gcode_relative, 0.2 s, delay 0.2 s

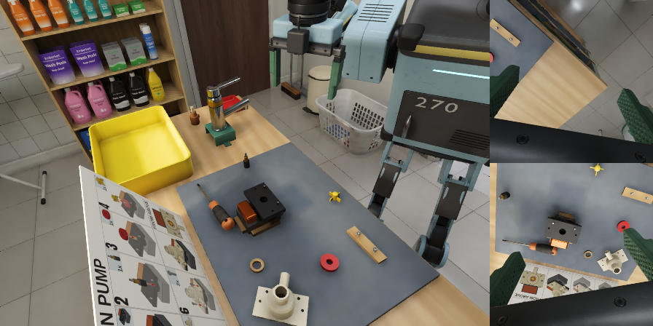R 414 -292 354, 1 -1 -100, 2 100 -1, 110. L 418 111 359, 0 0 -100, 0 100 0, 110. Base. Camera 909 -84 620, -60 -45 -66, -54 84 -8

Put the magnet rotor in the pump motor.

T1 G91 G1 X-4.5 Y-19.8 Z5.6 A-0.5 B-0.9 C-1.3 S110.0
